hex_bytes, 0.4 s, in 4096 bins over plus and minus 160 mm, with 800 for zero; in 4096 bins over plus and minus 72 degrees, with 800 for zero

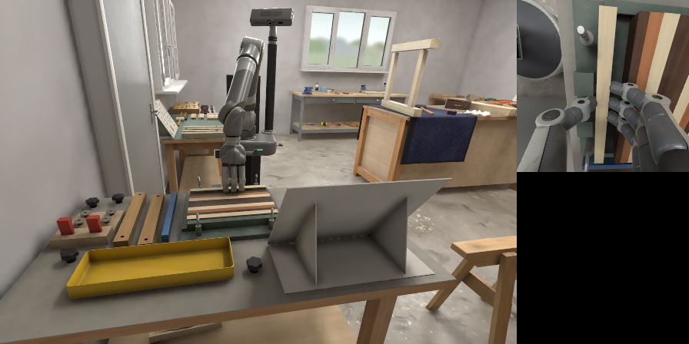R -90 455 966, 1 100 -5, 19 -5 -98, 16, tips 0 -21 175, 30 18 177, 0 18 178, -30 18 178. Base. Camera 1353, 1 37 93, 100 -3 0

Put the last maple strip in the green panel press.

7D37CF7F379A805801DE88006A688F8008C48428008D08438008D0843800800800
